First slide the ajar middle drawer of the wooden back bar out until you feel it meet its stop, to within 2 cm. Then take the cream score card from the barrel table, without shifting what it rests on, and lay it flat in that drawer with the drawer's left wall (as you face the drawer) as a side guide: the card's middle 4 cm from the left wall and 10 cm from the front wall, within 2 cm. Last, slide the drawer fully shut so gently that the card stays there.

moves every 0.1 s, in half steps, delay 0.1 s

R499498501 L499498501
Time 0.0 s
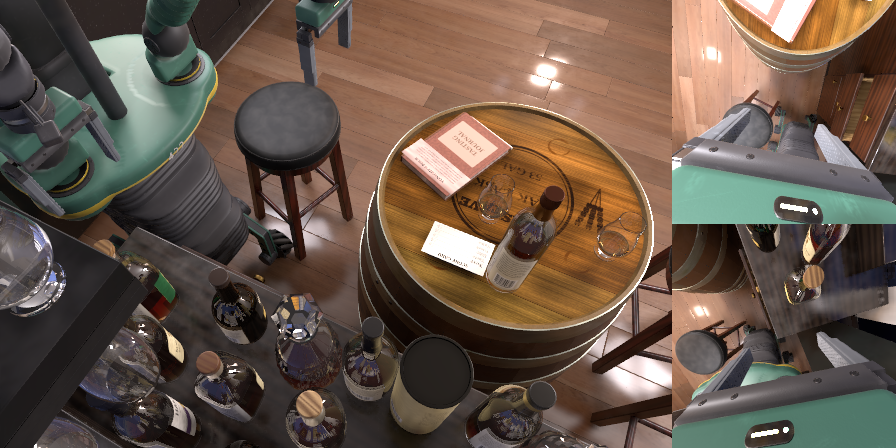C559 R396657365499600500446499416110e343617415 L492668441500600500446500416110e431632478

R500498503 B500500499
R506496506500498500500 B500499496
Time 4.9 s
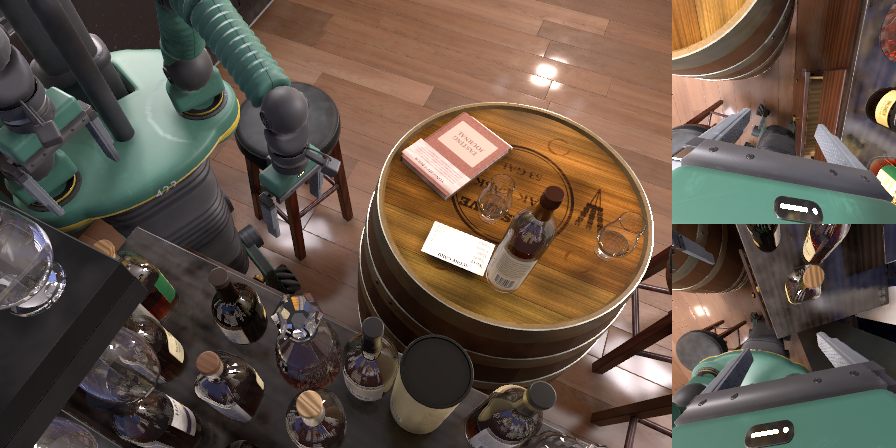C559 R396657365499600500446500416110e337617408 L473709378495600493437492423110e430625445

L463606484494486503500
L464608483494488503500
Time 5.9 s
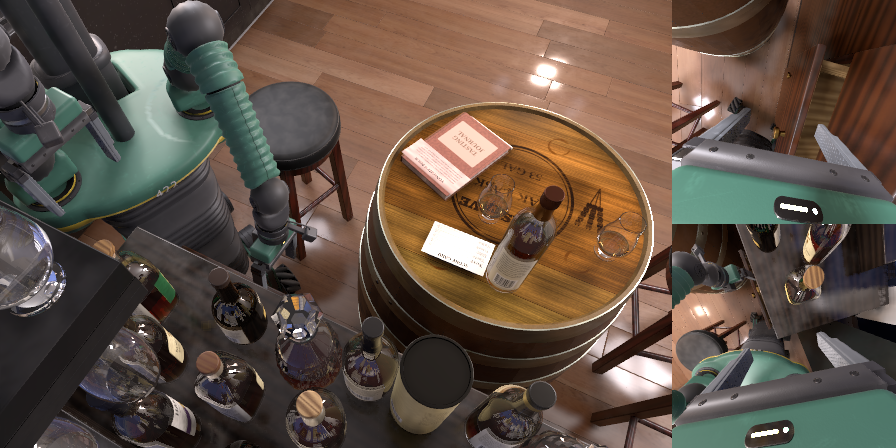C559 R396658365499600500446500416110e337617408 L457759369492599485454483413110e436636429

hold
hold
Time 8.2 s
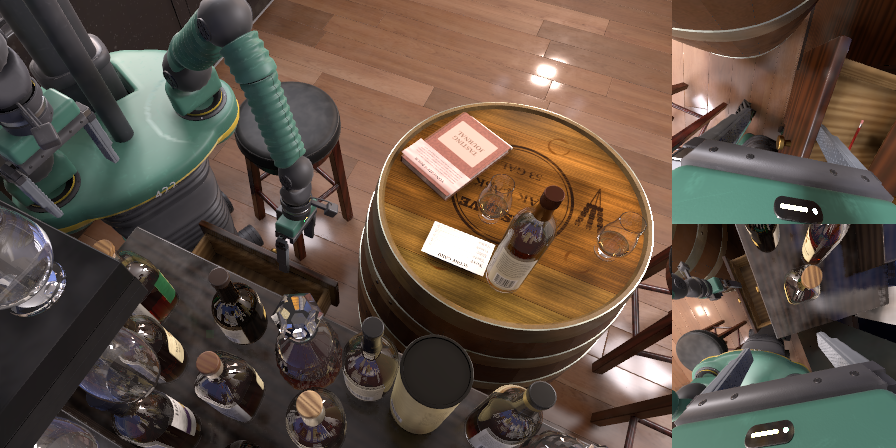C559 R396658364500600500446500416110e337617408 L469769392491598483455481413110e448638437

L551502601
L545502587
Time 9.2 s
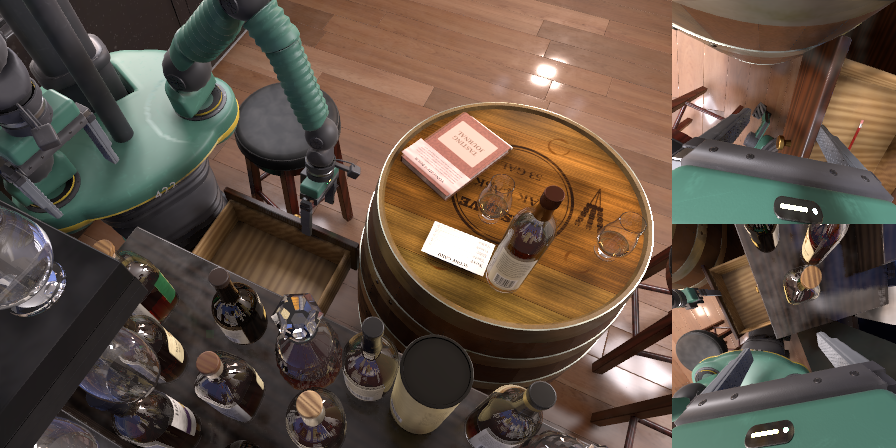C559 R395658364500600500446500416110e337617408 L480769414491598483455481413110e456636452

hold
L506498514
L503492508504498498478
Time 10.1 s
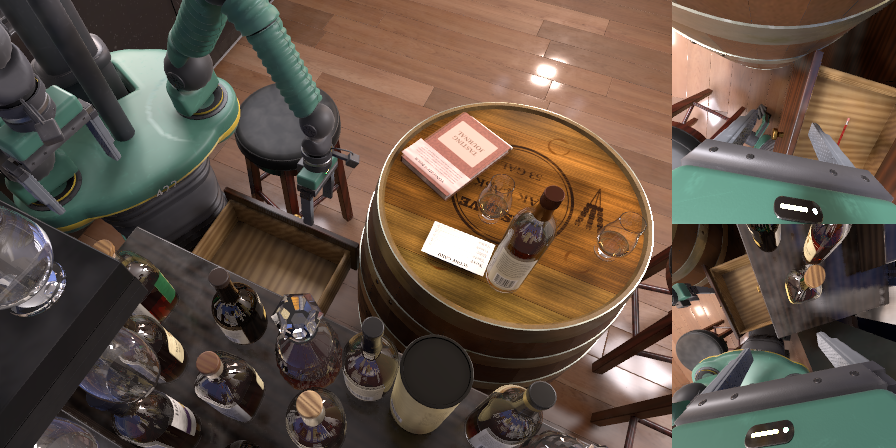C559 R396657365499600500447500416110e337617408 L482754411495599484455484412088e445629453

L537392469498498487500
L542392468498498484500
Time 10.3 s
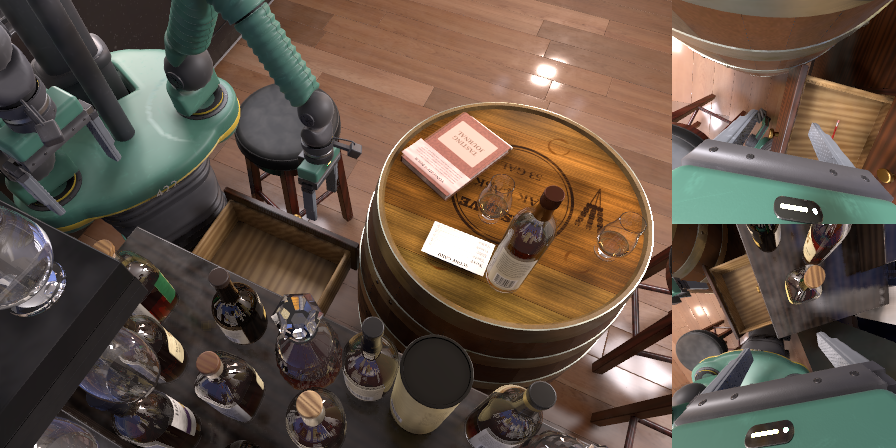C559 R396657365499600500446500416110e337617408 L485743408500599484455485412088e439625455

L543394466498498484500
L547400465498498484500
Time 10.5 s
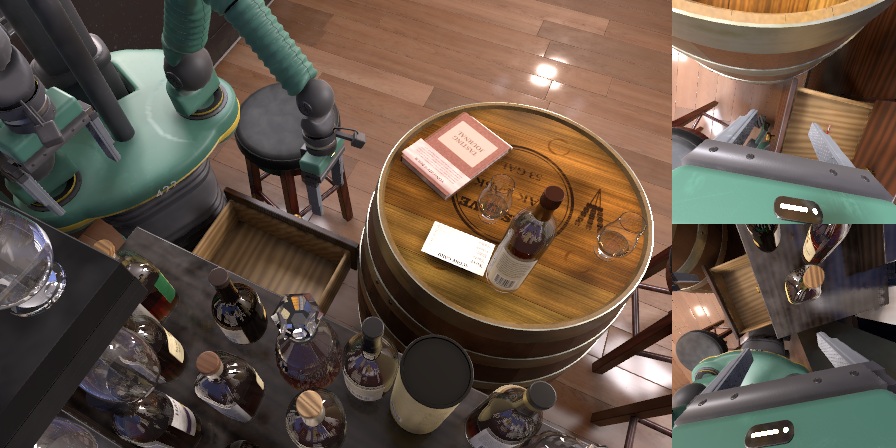C559 R396657365499600500446500416110e337617408 L489732405506598483455487412088e435623456

L556414459500498486500
L565428452498500484500
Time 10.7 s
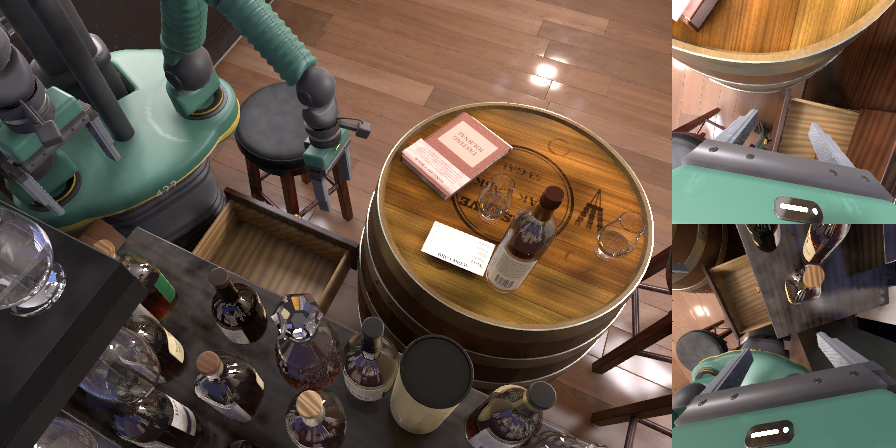C559 R396657365499600500446500416110e337617408 L495723401511598482455489412088e432622457

L576446443498500484500
L586460438500498483500
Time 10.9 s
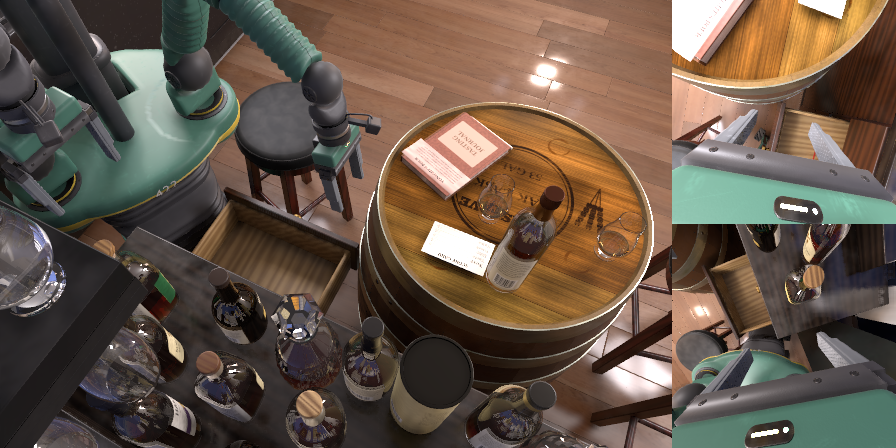C559 R396657365499600500446500416110e337617408 L502716396516597482454491412088e433623455

L590470434500498483500
L594476432497498483500
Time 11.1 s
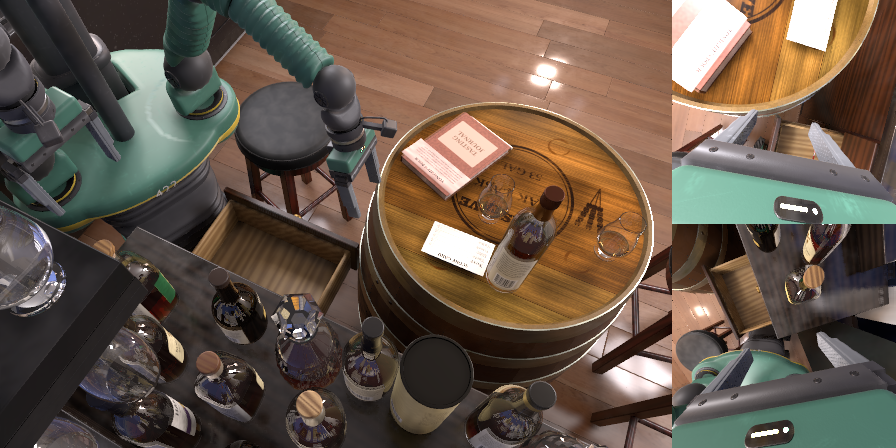C559 R396657365500600500446500416110e337617408 L511712389521596483454494411088e438625451

L596484434497498483500
L596492439497498483500
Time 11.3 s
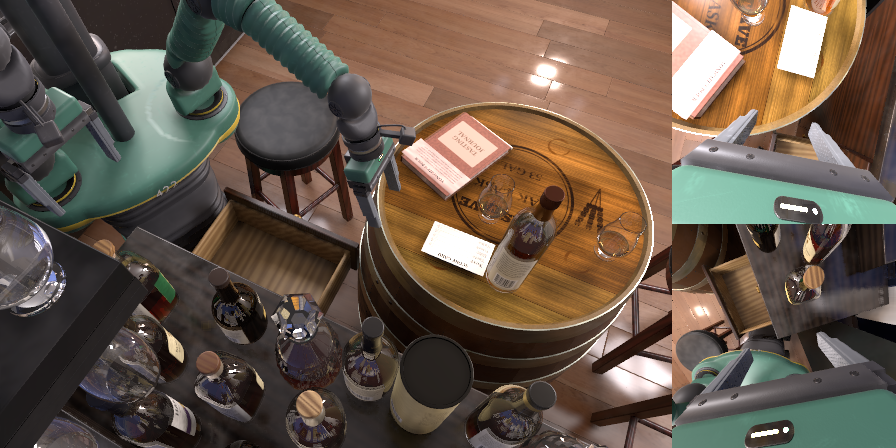C559 R396657365500600500446500416110e337617408 L521710382526595482455496411088e443630446

L588500448497498483500
L577506457498500484500
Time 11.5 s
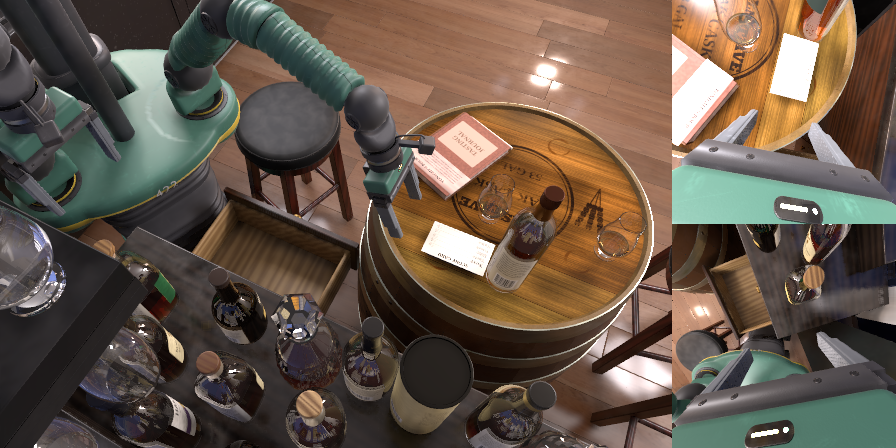C559 R396657365500600500446500416110e337617408 L531710376531593482455498411088e449636440

L556506470497500489500
L536504482498500493500
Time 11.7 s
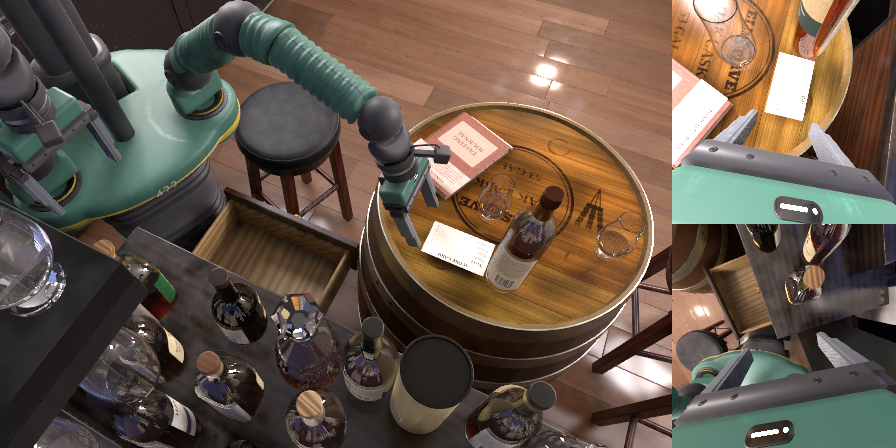C559 R396657365499600500446500416110e337617408 L538711372535592482455499411088e453642436

L518500492
hold
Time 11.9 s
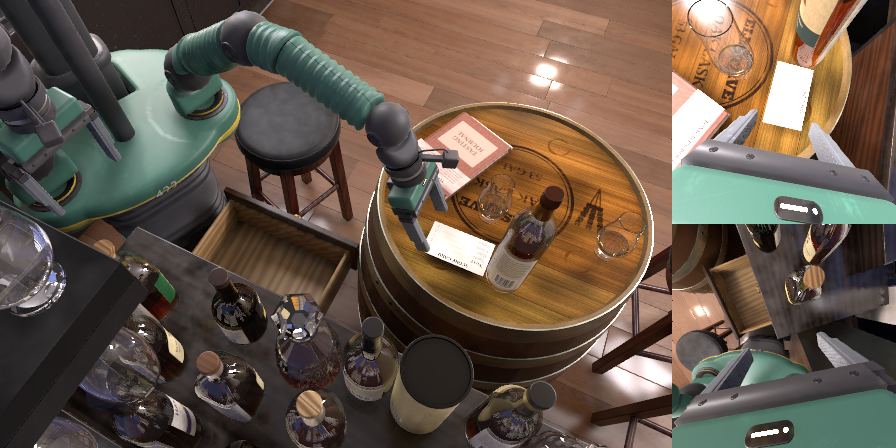C559 R396657365499600500446500416110e337617408 L542712371537591482455500410088e456646434

hold
hold
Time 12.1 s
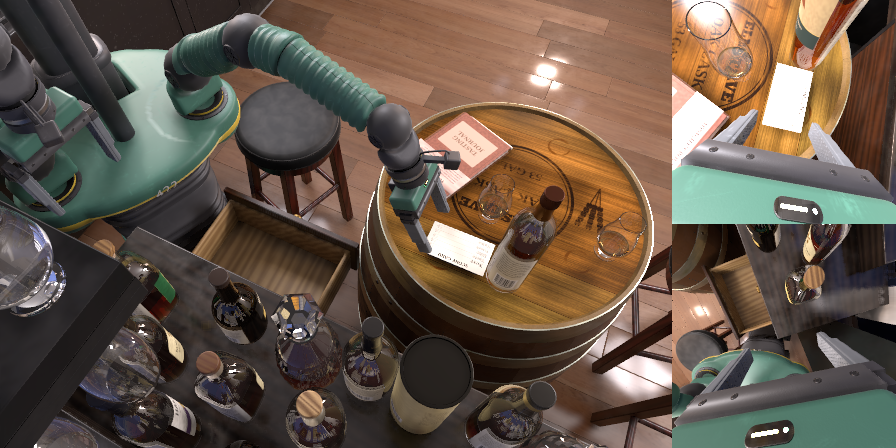C559 R396657365499600500446500416110e337617408 L542712370537591481455500411088e457647433

hold
hold
L497496500
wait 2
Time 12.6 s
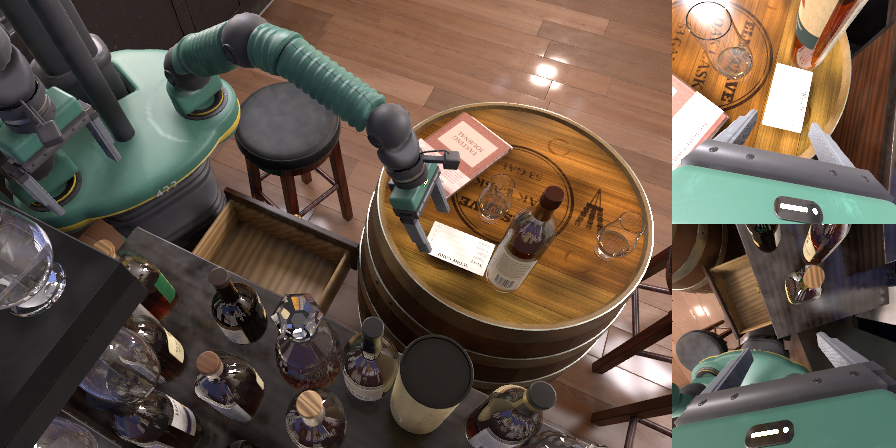C559 R396657365499600500446500416110e337617408 L542712370537591481455500411088e456647433

hold
L500502500499500499496
L503510497
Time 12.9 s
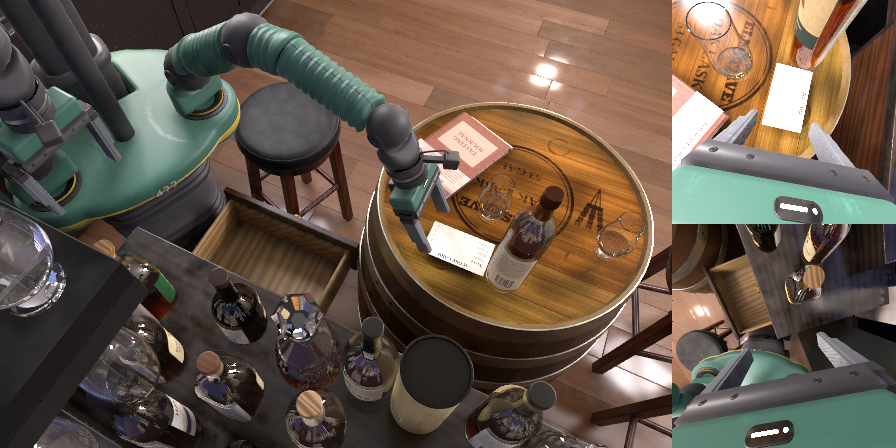C559 R396657365499600500446500416110e337617408 L542712370537591481455500411088e456647433

L507520496500502497500
L510528493
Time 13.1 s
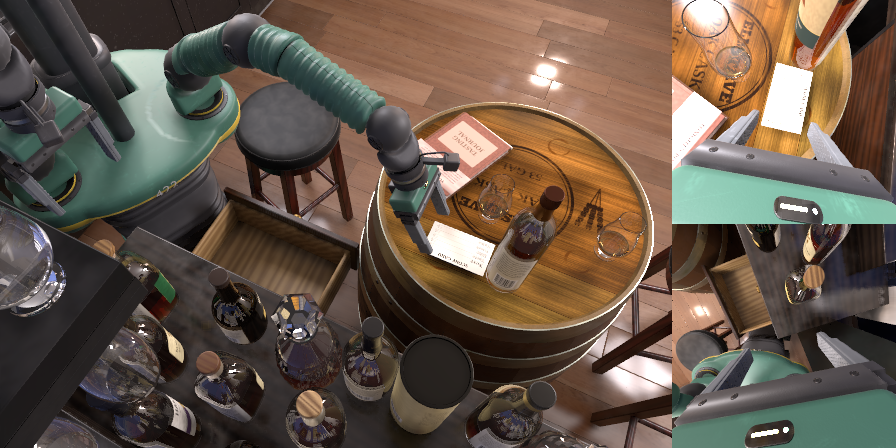C559 R396657365499600500446500416110e337617408 L543713370538591481455500411084e457647433

L511530494
L510526495
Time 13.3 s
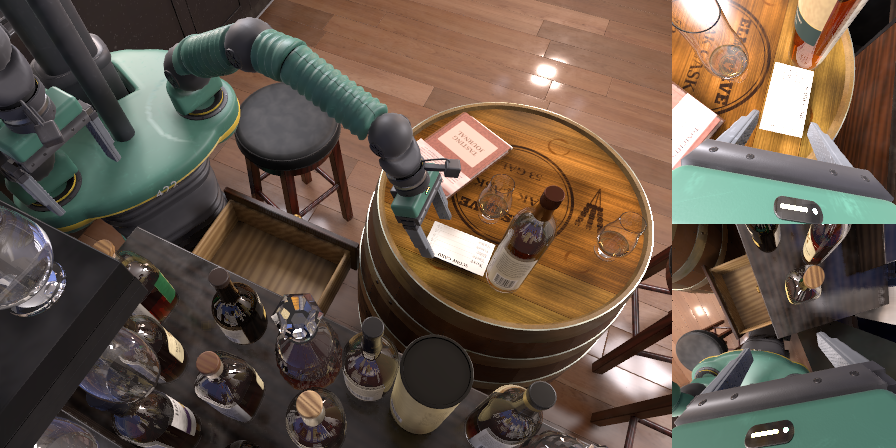C559 R396657365499600500446500416110e337617408 L544717369538591481455500411084e457648433

L506516497
L503508497
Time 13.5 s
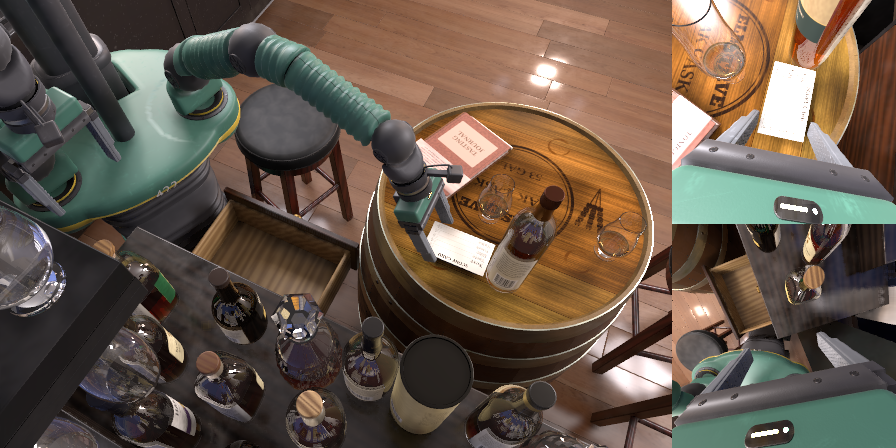C559 R396657365499600500446500416110e337617408 L545720369538590481455500411084e459650432

hold
L499498501
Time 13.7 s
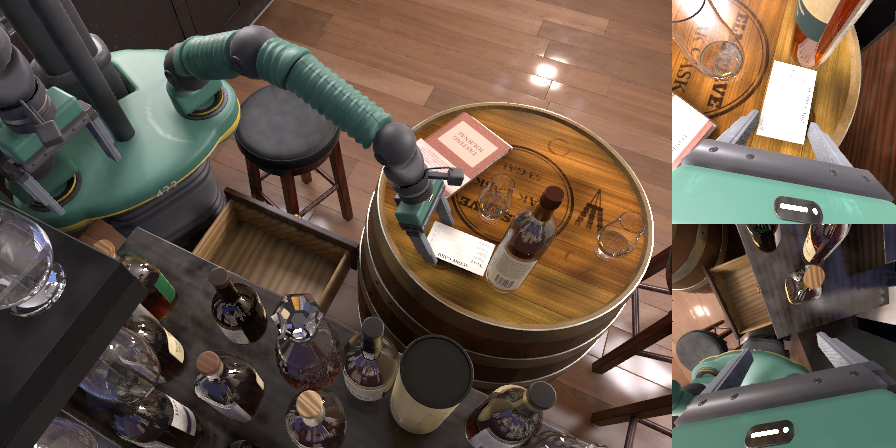C559 R396657365499600500446500416110e337617408 L546721368538590481455500411084e459651431

hold
L497496500500500500490
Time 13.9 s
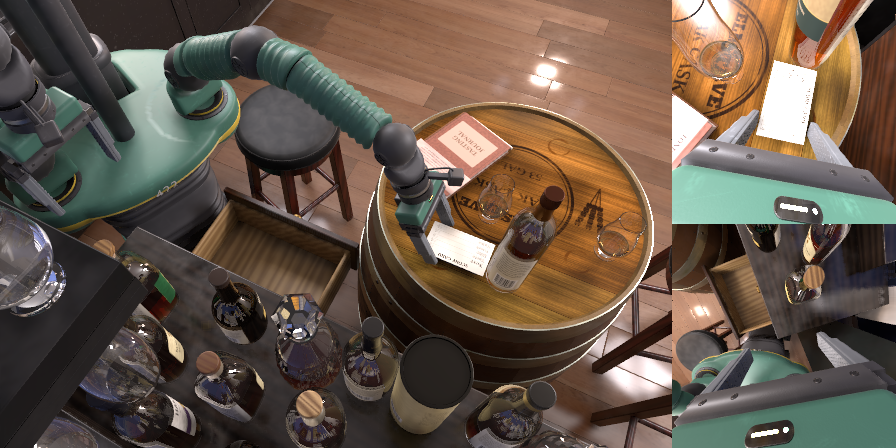C559 R396657365499600500446500416110e337617408 L546721368538590481455500411084e459652431

L497496500
hold
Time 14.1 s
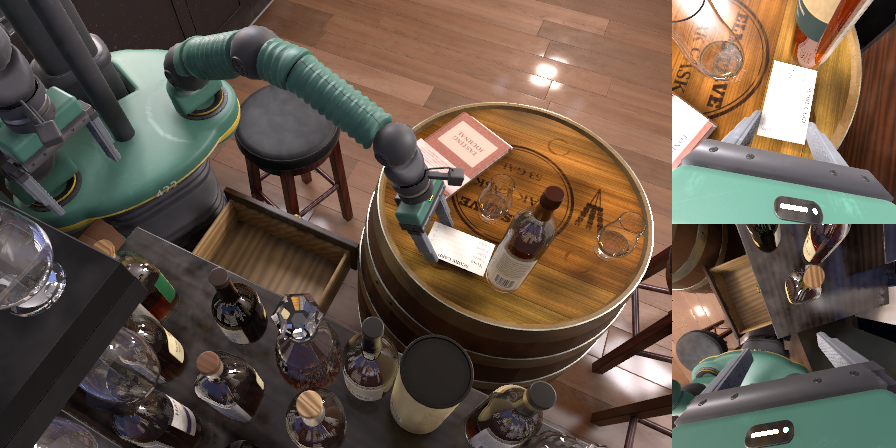C559 R396657365499600500446500416110e337617408 L546721368538590481455500411076e459652431

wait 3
L493488504500502500500
L486478506500504500500
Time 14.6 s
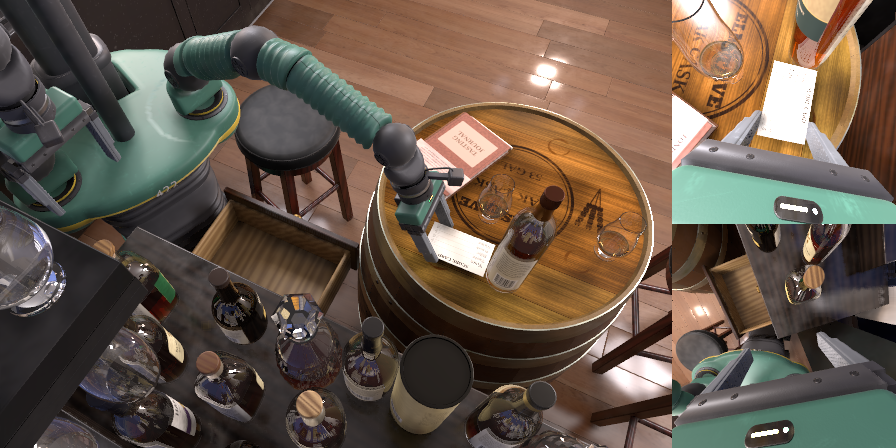C559 R396657365499600500446500416110e337617408 L545721368538590481454500411075e459652431

L472470509500510500500
L459468511501516501500
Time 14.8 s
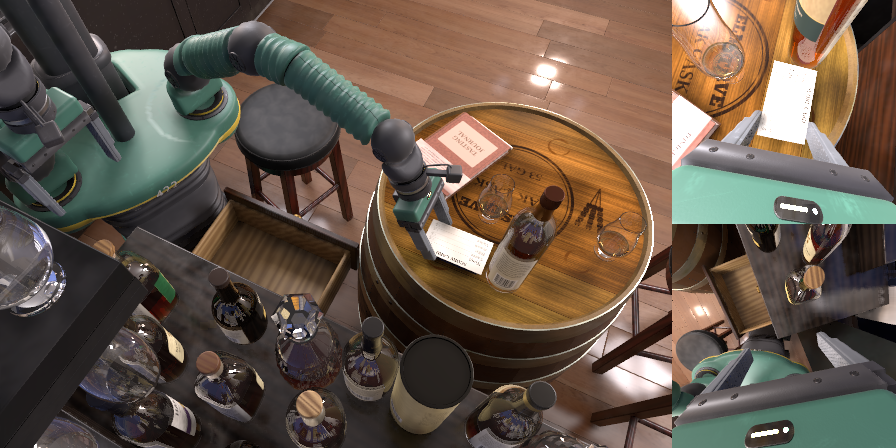C559 R396657365499600500446500416110e337617408 L544718369538590480453500412075e458650432

L442472514503524500500
L430480516503530500500
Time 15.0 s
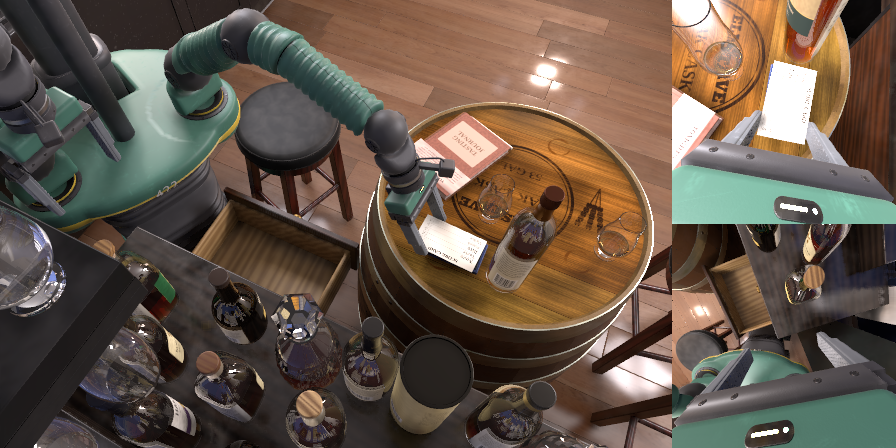C559 R396657365499600500446500416110e337617408 L539716370536591478447501415075e456645435

L423488518503534500500
L420494518503536503500
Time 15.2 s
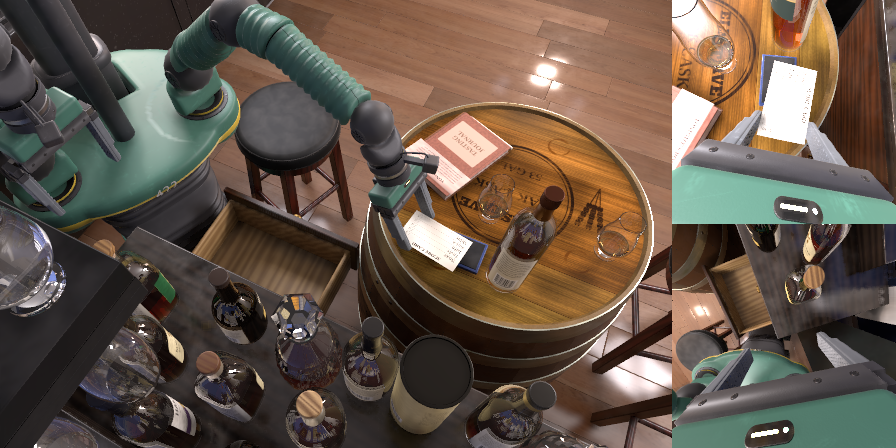C559 R396657365499600500446500416110e337617408 L532714372534591475437502422075e452639439

L418496516503538503500
L420498518504538501500
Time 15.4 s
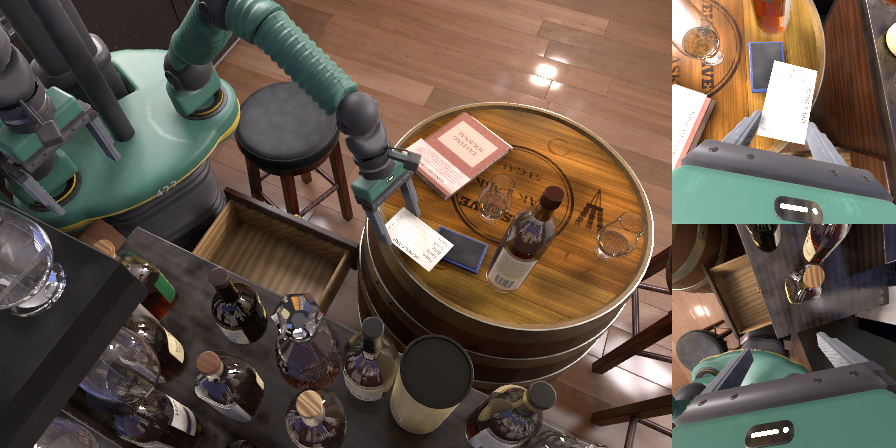C559 R396657365499600500446500416110e337617408 L524714373530591471428502431075e448634443

L418500519504538501500
L420502518504538504500
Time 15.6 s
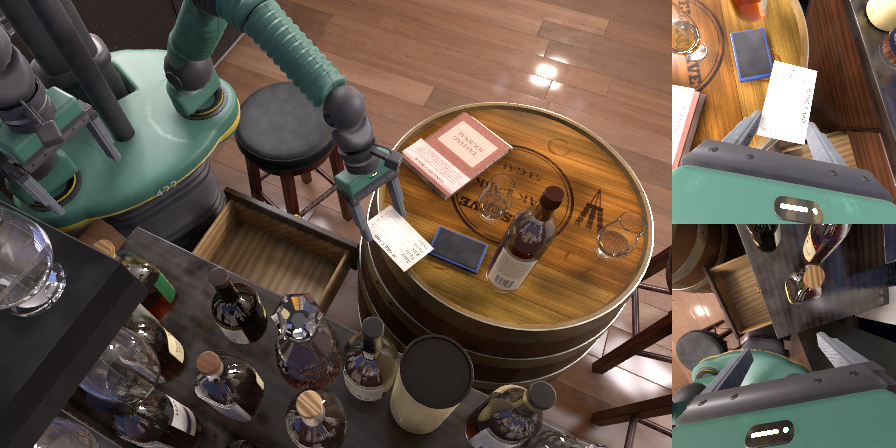C559 R396657365499600500446500416110e337617408 L516714375526591469419503442075e445630448

L423510515504538504500
L427520510503538503500
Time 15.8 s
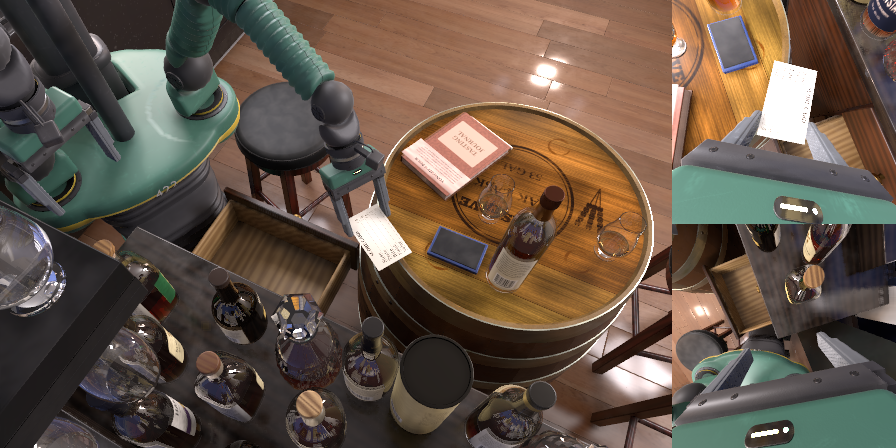C559 R396657365499600500446500416110e337617408 L507715377521592467412503453075e442627452

L429532508504538501500
L432540507504538501500
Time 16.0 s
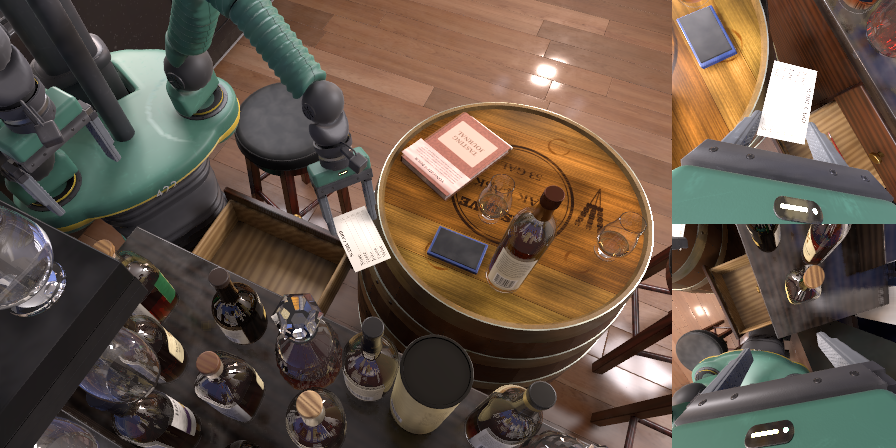C559 R396657365499600500446500416110e337617408 L500718378516592465406503466075e440626454

L434546506503538503500
L435548507503538503500
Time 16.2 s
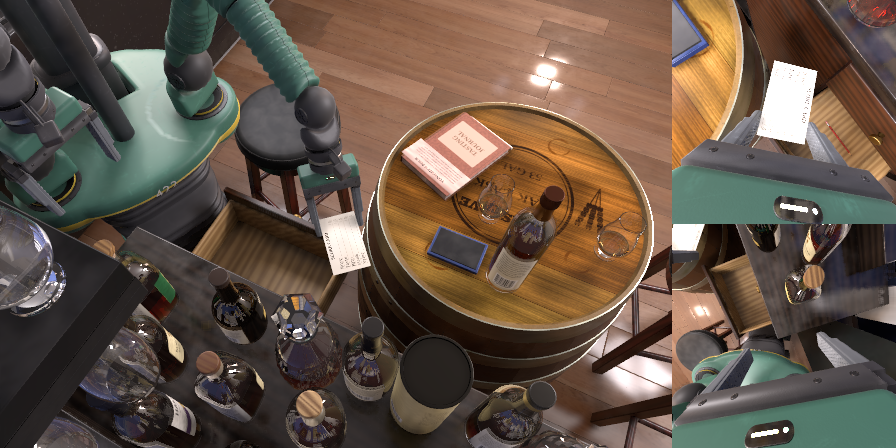C559 R396657365499600500446500416110e337617408 L493722378511593465402504479075e439625455

L439552506504538501500
L444558507504538501500
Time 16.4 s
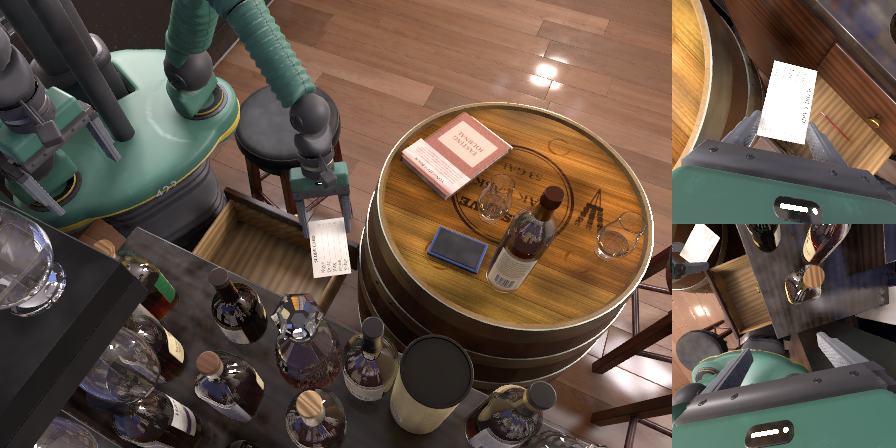C559 R396657365499600500446500416110e337617408 L487728379505593465400503493075e440625456

L455570507503538503500
L466580507503538503500
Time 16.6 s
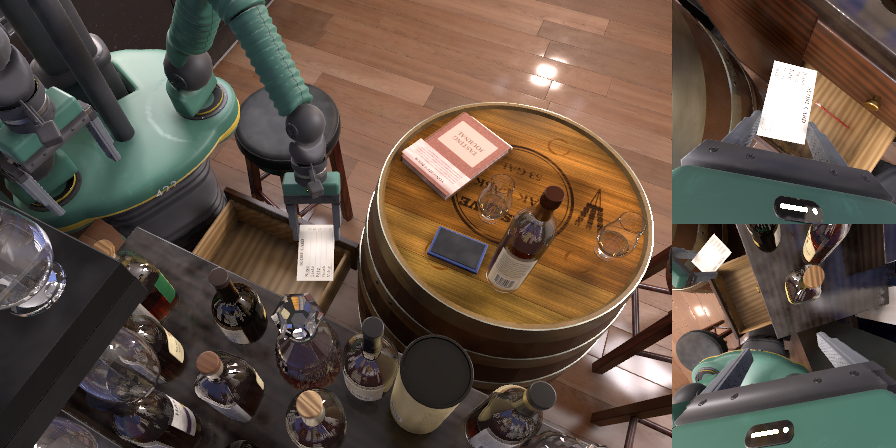C559 R396657365499600500446500416110e337617408 L481735380500594466400503507075e442626455

L475592506501538501500
L485596507503536500500
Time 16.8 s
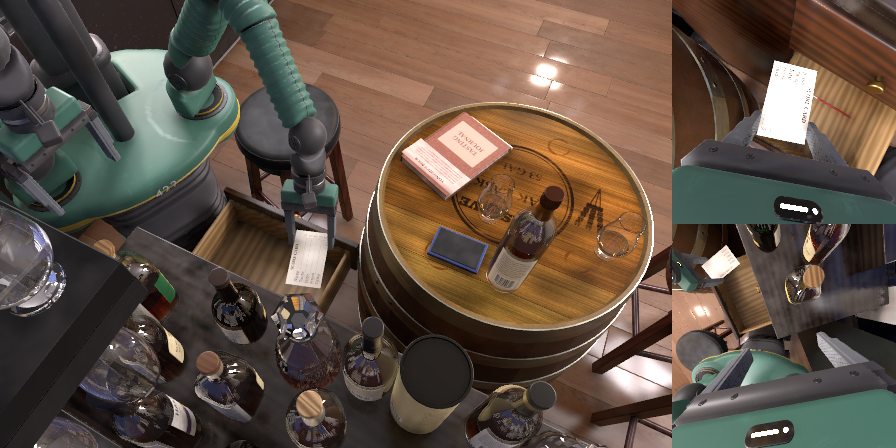C559 R396657365500600500446500416110e337617408 L478744380495594467402502521075e447629454

L489590506503532500500
L490578505503528500500
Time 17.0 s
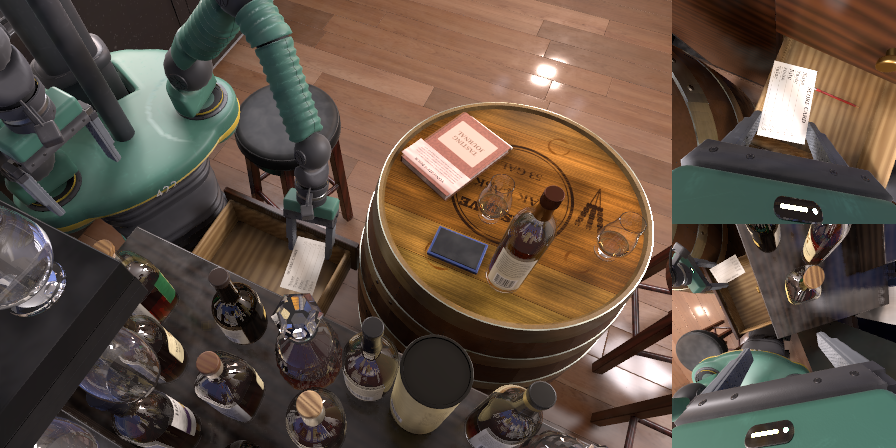C559 R396657365500600500446500416110e337617408 L477754381490595469406501533075e454634452

L493556504500520500500
L494534503500514500500
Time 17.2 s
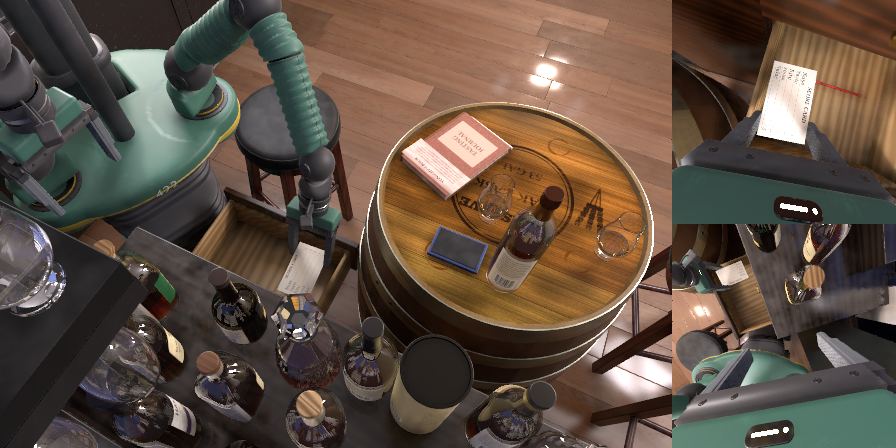C559 R396657365499600500446500416110e337617408 L476762381487595471409500542075e459640450

L497514503
hold
